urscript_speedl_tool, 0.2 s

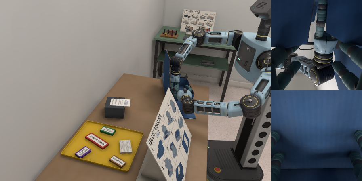R 291 780 1400, 0 100 0, 0 0 -100, 106, tips 19 -61 131, 19 61 131, -19 61 131, -19 -61 131. L 317 693 1270, 0 7 100, -100 5 0, 57, tips 18 41 132, 19 -33 132, -19 -34 132, -19 33 132. Base. Camera 795, 2 49 87, 100 -4 0

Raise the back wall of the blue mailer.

speedl(in_tool([0.000, 0.000, 0.000, 0.00, 0.00, 0.00]), a=5) # right
rq_move(46) # right
set_thumb([0.000, 0.000, 0.000]) # right
set_index([0.000, 0.000, 0.000]) # right
set_middle([0.000, -0.009, -0.005]) # right
set_ring([0.000, 0.000, 0.000]) # right
speedl(in_tool([0.005, 0.008, 0.005, -0.01, -0.01, 0.13]), a=5) # left
rq_move(139) # left
set_thumb([0.000, 0.000, 0.000]) # left
set_index([0.000, -0.015, -0.001]) # left
set_middle([0.000, -0.016, 0.000]) # left
set_ring([0.000, 0.015, -0.005]) # left
set_base([0.000, 0.000, 0.00])
